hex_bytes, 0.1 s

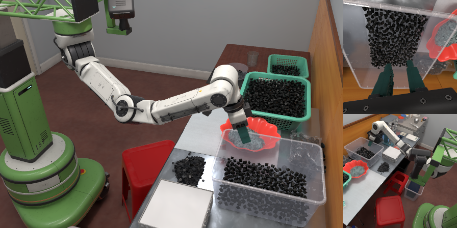R 230 652 830, 37 93 -1, 1 0 100, 30. Camera 1606, -1 56 83, 100 2 0

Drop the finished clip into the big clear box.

done
